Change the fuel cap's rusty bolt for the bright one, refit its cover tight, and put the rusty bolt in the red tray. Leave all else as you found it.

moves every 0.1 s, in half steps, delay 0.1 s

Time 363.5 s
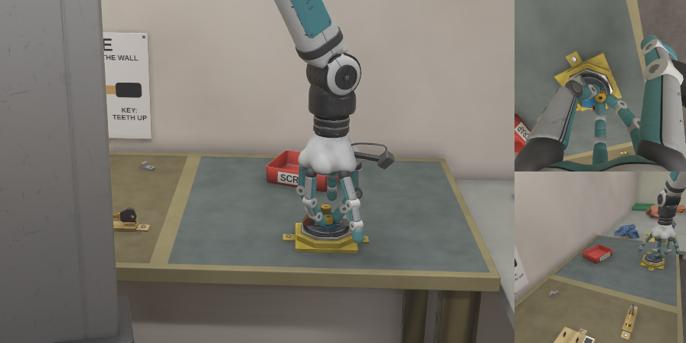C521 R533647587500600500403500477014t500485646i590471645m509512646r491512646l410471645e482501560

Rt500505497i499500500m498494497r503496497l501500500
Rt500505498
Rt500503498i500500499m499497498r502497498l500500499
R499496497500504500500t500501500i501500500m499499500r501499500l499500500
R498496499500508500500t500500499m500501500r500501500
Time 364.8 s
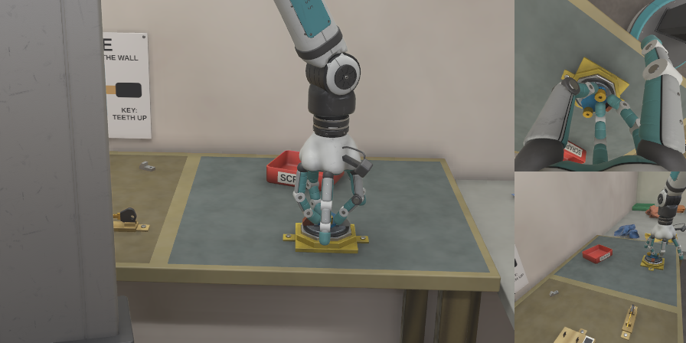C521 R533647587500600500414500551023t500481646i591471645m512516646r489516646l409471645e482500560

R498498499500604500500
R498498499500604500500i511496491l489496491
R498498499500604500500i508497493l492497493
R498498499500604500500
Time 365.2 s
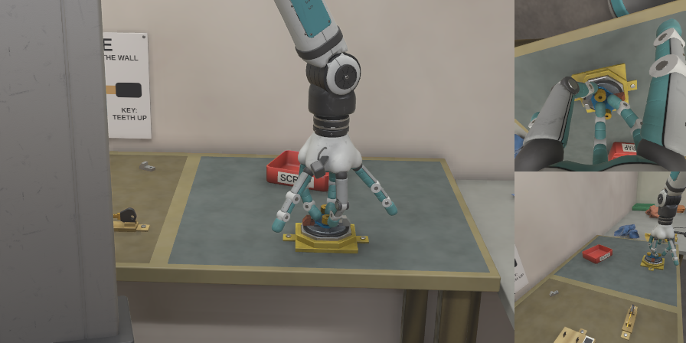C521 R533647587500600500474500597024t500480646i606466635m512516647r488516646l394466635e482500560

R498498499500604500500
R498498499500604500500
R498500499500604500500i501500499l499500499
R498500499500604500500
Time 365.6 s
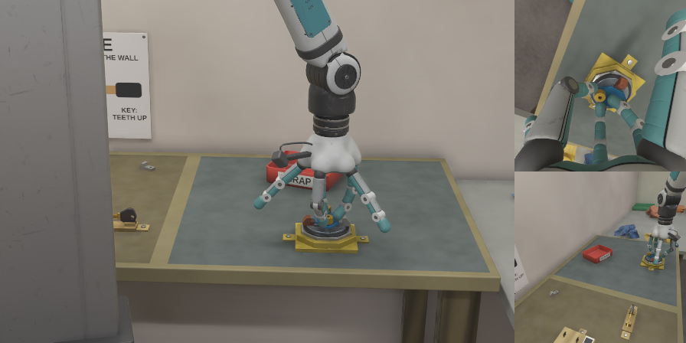C521 R533647587500600500549500587024t500480646i612464630m512516647r488516646l388463630e481500560

R498498499500604500500
R500498500500604500500
R500498500500606500500
R499498497500606500500
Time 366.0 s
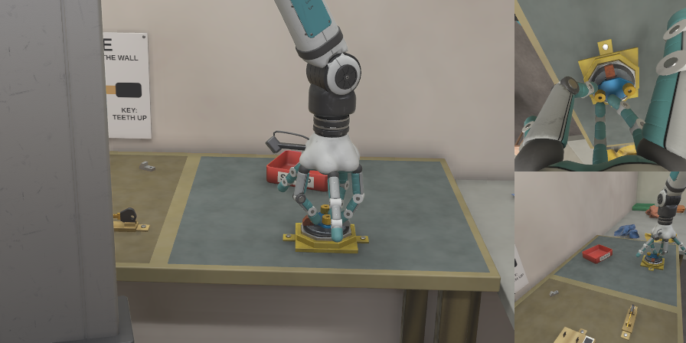C521 R533647587500600500596500527024t500480646i613464629m512516647r488516646l387464629e482501560

R497498497501604498500
R498498499501604498500
R497498501500604500500
R498498499500604500500
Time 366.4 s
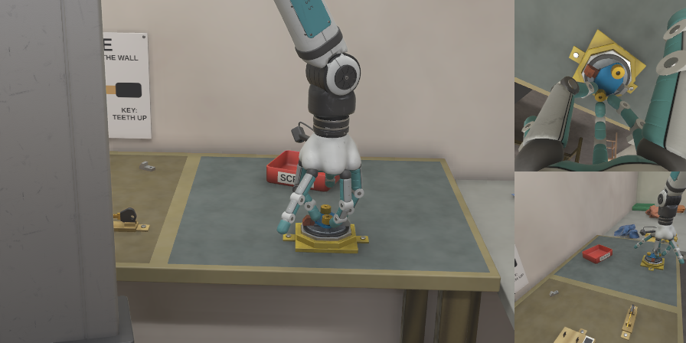C521 R533647587500600500587500451025t500480646i613464629m512516647r488516646l387464629e482500560

R498498499500604500500
R498498499500604500500
R498498499500604500500
R498498499500604500500
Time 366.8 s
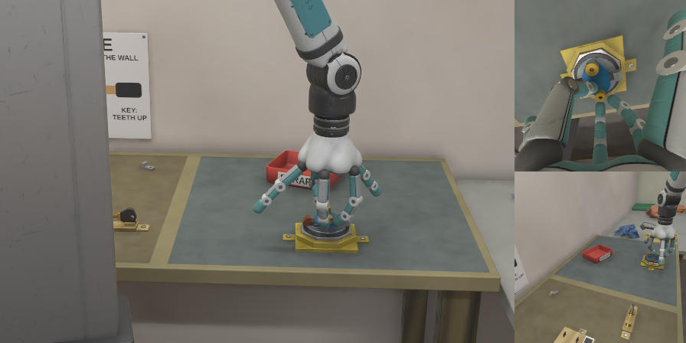C521 R533647587500600500527500404025t500480646i613464629m512516647r488516646l387464629e482500560

R498498499500604500500
R498498499500604500500
R498498499500604500500
R498498499500586500500t500501500m498498500r501498500
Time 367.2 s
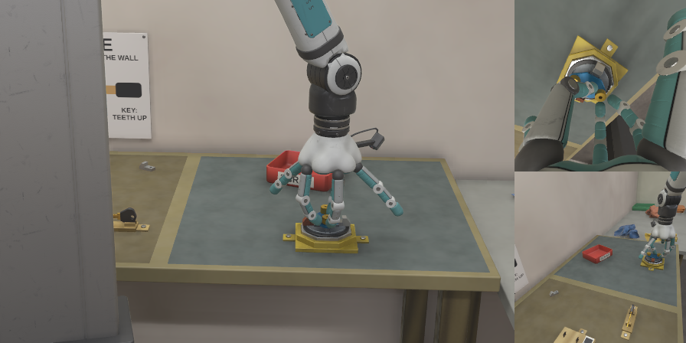C521 R533647587499600500452500412025t500480646i613464629m512516647r488516646l387464629e482501560

R498498499498544499500t500504500m497496500r502496500
R498498499498508499500t500504501
R498498499501488498500t500504501m497496500r503496500
R498498499501468498500t500504500m497496500r503496500
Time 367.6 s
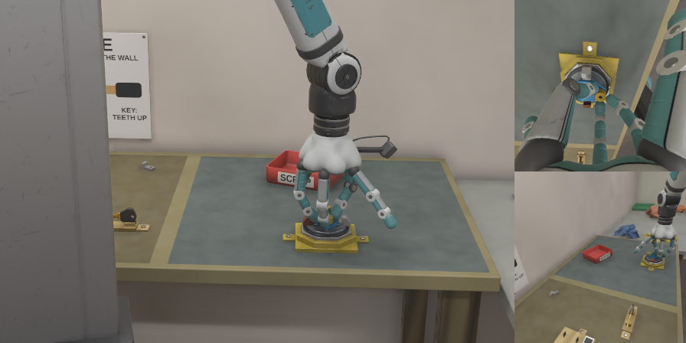C521 R533647587500600500422499437019t500483646i613464629m510514647r489514646l387464629e482501560

R498498499500434500500t500501500m500499500r503496500
R498498499500406500500t500503498i499500501m498497498r502498498l501500501
R501498498500396500500t500507496i496501503m497494496r504497496l504501503
R500498500500396500500t500510495i494502505m495492495r505495495l506502505
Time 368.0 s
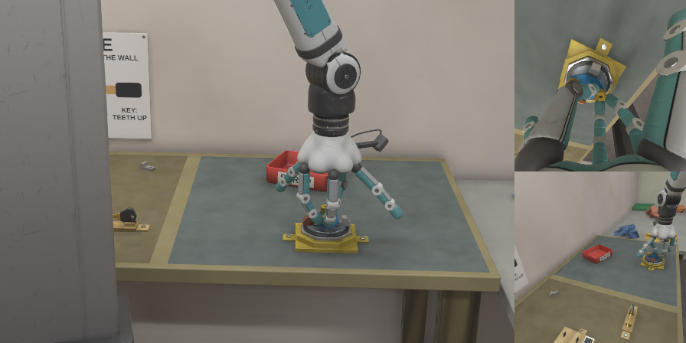C521 R533646587500600500457500409016t500484647i613464629m509513648r490512648l387464629e481500560

R500498500500396500500t500509495i494502505m496492495l506502505
R498496499500396500500i494502505l506502505
R498496499500396500500i494502505r506494496l506502505
R498496499500396500500i494502504l506502504
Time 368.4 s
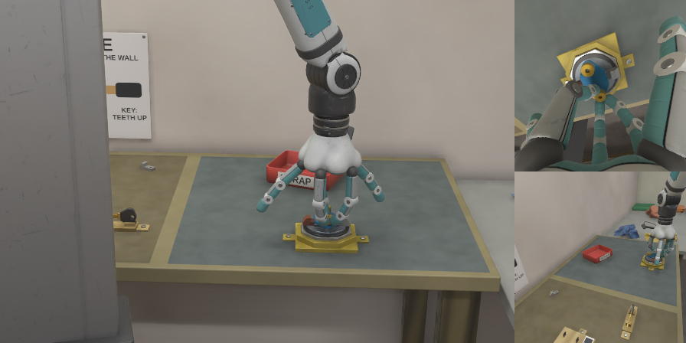C521 R533647587500600500533500406014t500485646i606465634m508513647r490512646l394465634e481500560

R498496499502396501500i494502504l506502504
R498496499502396501500i494502504l506502504
R498496499500396500500t500508496i493502504l507502504
R498498499500396500500i493502504l507502504
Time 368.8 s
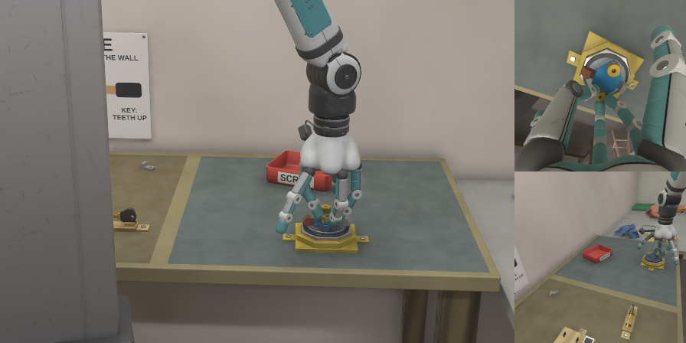C521 R533646587500600500590500456014t500485646i600468639m508513647r491512646l400468639e481500560

R498498499500396500500i493502504l507502504
R498496499500396500500
R498496499500394500500i495502503m497492496l505502503
R498496499500394500500
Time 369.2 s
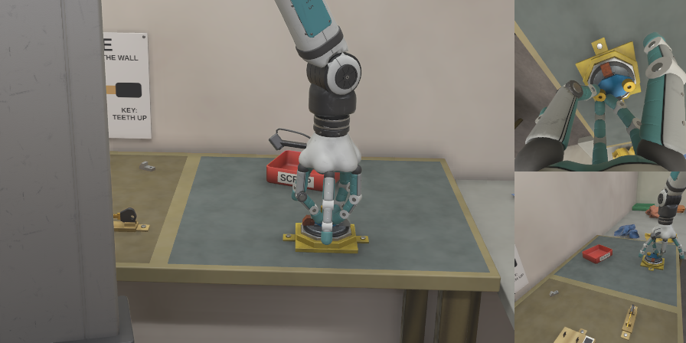C521 R533646587500600500595500532014t500485646i592470644m508513647r491512646l408470644e481500560

R498496499500396500500
R498496499500396500500
R498498499500396500500
R498498499500396500500
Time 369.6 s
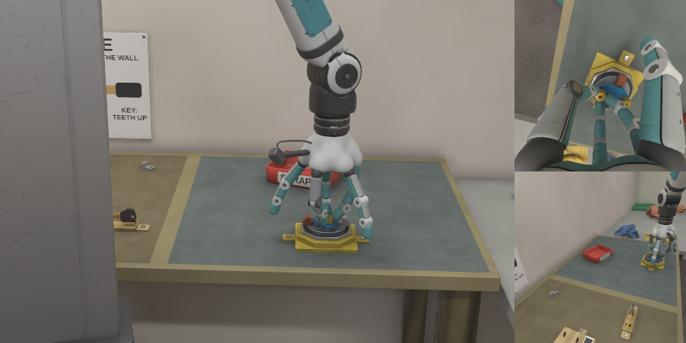C521 R533646587500600500544500590014t500485646i589471645m509512647r491512646l411471645e481500560

R498496499500396500500
R498496499501396498500
R498496499501396498500
R498496499500396500500
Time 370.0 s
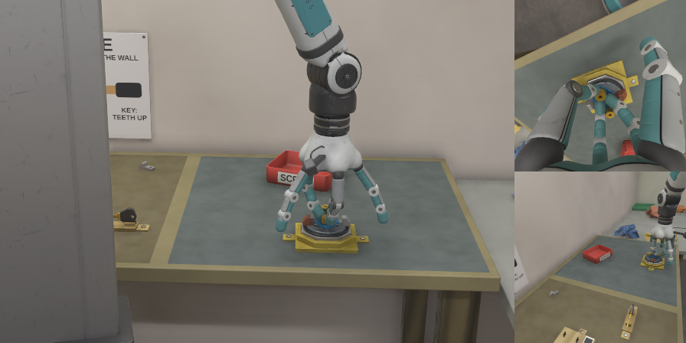C521 R533646587500600500469500595014t500485646i589471645m509512647r491512646l411471645e481500560

R498496499500396500500
R498498499500396500500
R499498497500396500500
R499498497500394500500
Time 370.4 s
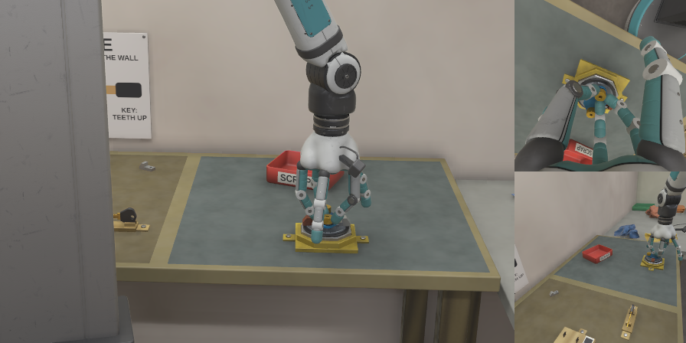C521 R533646587500600500411500546014t500485646i589471645m509512647r491512646l411471645e481500560

R499498497500394500500
R498498499500416500500
R498498499500456500500
hold
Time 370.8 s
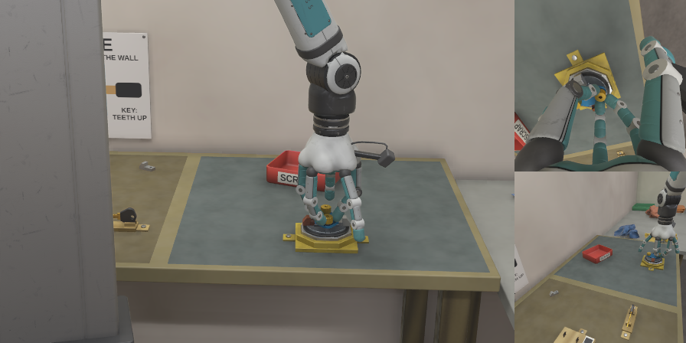C521 R533646587500600500403500475014t500485646i589471645m509512647r491512646l411471645e481500560

hold
R499494497
R499492497
hold
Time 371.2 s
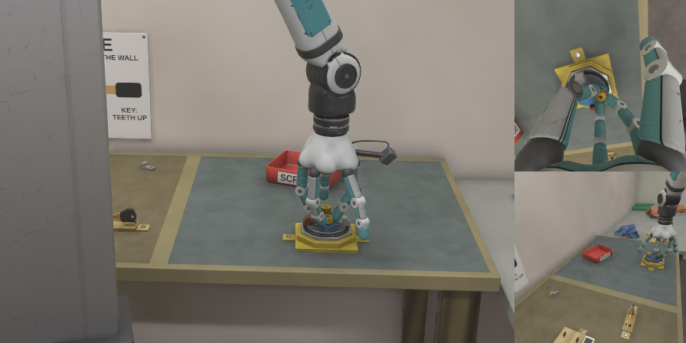C521 R533646587500600500405500469014t500485646i589471645m509512647r491512646l411471645e481500560

hold
R498498499500502500500t500504498m498496498r503497498
R498502499500506500500t500501500m500500501r501500500
R499500497500512500500t500499500m500501500r500501500
